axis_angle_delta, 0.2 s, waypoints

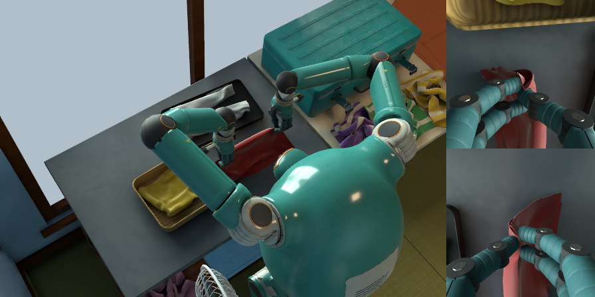R 395 -139 875, -2 3 -100, -100 -6 2, 0, tips 0 -10 146, 12 5 146, -12 5 147. L 381 97 877, -1 0 -100, 100 -5 -1, 0, tips 0 5 145, 12 -6 147, -12 1 144. Base. Camera -393 620 2466, 43 -29 -85, -53 -85 2

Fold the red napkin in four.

right position: -1.0 -0.2 1.6; rotation: 0.47 0.19 -0.86 0.8; gripper: 0.0; thumb: 0.0 2.4 -1.3; index: 0.0 -1.7 -0.8; middle: 0.0 -1.9 -0.9
left position: -0.7 0.0 1.5; rotation: 0.02 0.00 1.00 0.5; thumb: 0.0 -1.9 -1.1; index: 0.0 1.8 -0.9; middle: 0.0 0.9 -0.5
base: 0.0 0.0 0.0
